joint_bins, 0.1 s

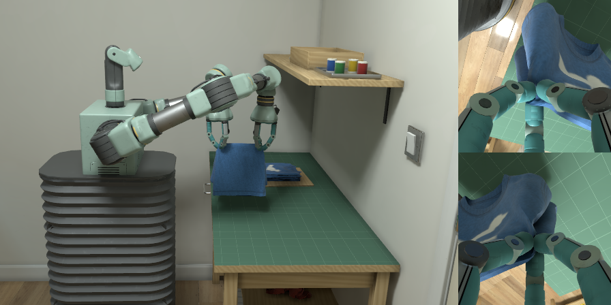R joints 119 9 -105 69 -95 112 -93, 537 -25 249, -3 0 -100, 39 -92 -2, 3, tips 0 -10 146, 5 4 147, -10 6 146. L joints 103 11 -69 105 -126 138 100, 388 -7 248, 3 -1 -100, 60 80 1, 3, tips 0 10 145, 4 -3 147, -11 -7 145. Torso joints 255. Base. Camera 301 -1573 672, 7 96 -28, 100 -7 3

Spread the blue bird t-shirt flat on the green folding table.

127 125 128 125 128 128 127 53 128 128 128 128 128 128 128 128 128 127 131 128 130 128 128 129 45 128 128 128 128 128 128 128 128 128 128 128 128 128
